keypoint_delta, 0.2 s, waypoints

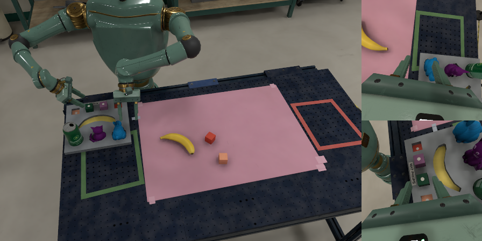R -485 1086 1026, 61 79 12, 19 0 -98, 53. L -239 1044 882, 2 82 -57, -100 -2 -7, 56. Base. Camera 1170, -1 77 64, 100 1 0

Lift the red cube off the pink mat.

R500500500501501500501500500 L562498498485496503485497488 B500500500
